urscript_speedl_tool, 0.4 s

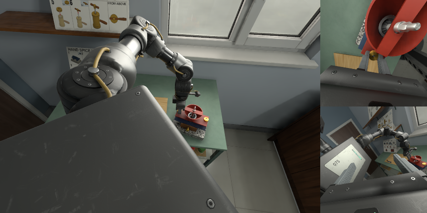R 321 227 -3, -79 7 61, 59 36 72, 110. L 117 699 483, 4 100 -1, -14 -1 -99, 24. Head 60 54. Camera 828, 0 81 59, 100 0 0

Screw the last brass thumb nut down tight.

speedl(in_tool([0.000, 0.000, 0.000, 0.00, 0.00, 0.00]), a=5) # right
rq_move(0) # right
speedl(in_tool([0.000, 0.000, 0.000, 0.00, -0.01, -0.02]), a=5) # left
rq_move(222) # left
set_head([0.00, 0.00])
